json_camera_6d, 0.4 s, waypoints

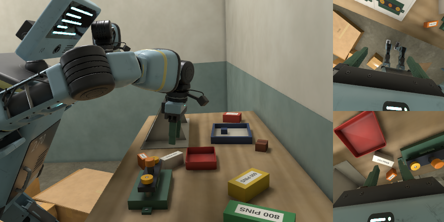R 26 83 863, -5 96 27, -26 25 -93, 53. L -227 -104 1076, 8 97 24, 3 24 -97, 110. Base. Camera 1261, -8 -97 -24
{"right": {"position": [0.026, 0.083, 0.863], "rotation": [0.965, 0.121, -0.232, -0.256, 0.251, -0.934], "gripper": 0.053}, "left": {"position": [-0.227, -0.104, 1.076], "rotation": [0.997, -0.081, 0.012, 0.031, 0.236, -0.971], "gripper": 0.110}, "base": [0.000, 0.000, 0.000]}

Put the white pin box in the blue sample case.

{"right": {"position": [0.020, 0.092, 0.878], "rotation": [0.978, -0.055, 0.203, 0.210, 0.224, -0.952], "gripper": 0.053}, "left": {"position": [-0.227, -0.104, 1.076], "rotation": [0.997, -0.081, 0.012, 0.031, 0.236, -0.971], "gripper": 0.110}, "base": [0.000, 0.000, 0.000]}
